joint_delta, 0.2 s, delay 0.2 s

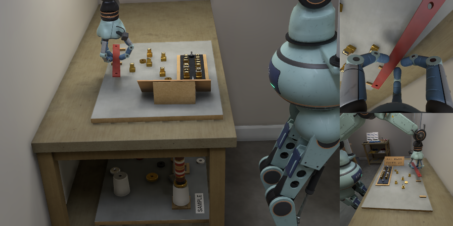R joints -1 51 67 -3 56 -3, 638 4 79, 2 -5 -100, 99 11 1, 25, tips 0 -25 133, 14 11 130, -14 11 130. Torso joints 316. Base. Camera 390 1538 722, 4 -87 -49, -100 -2 -4

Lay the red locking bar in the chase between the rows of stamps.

R506391723509389511485t500508495i498496498m502496498
